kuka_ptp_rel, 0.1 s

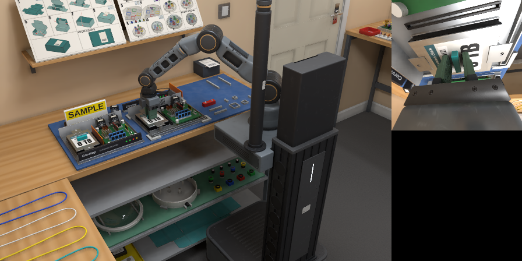R joints -44 45 85 0 50 135, 438 369 920, 0 0 -100, -100 1 0, 26. Torso joints 536. Base. Camera -1029 1065 1810, 72 -46 -52, -55 -83 -2

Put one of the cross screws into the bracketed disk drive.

PTP_REL {A1 0.05, A2 -1.12, A3 0.37, A4 0.00, A5 0.72, A6 -0.05}
